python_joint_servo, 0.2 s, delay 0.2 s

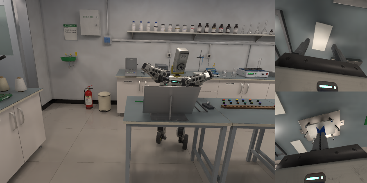R joints 126 21 -110 94 -56 84 43, 422 -62 94, 0 0 -100, 36 -93 0, 3. L joints 122 23 -121 78 122 -81 60, 509 133 57, 0 0 -100, 25 -97 0, 75. Torso joints 228. Base. Camera 2043 230 605, -90 -32 -29, -35 94 3
right.servo_j([2.207, 0.372, -1.926, 1.636, -0.986, 1.460, 0.756])
right.gripper.move(0.003)
left.servo_j([2.123, 0.402, -2.105, 1.368, 2.131, -1.414, 1.039])
left.gripper.move(0.075)
torso.move(0.228)
base.move(0.000, 0.000, 0.000)

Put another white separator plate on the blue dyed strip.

right.servo_j([2.183, 0.376, -1.941, 1.662, -1.012, 1.425, 0.769])
right.gripper.move(0.000)
left.servo_j([2.098, 0.407, -2.111, 1.386, 2.111, -1.385, 1.050])
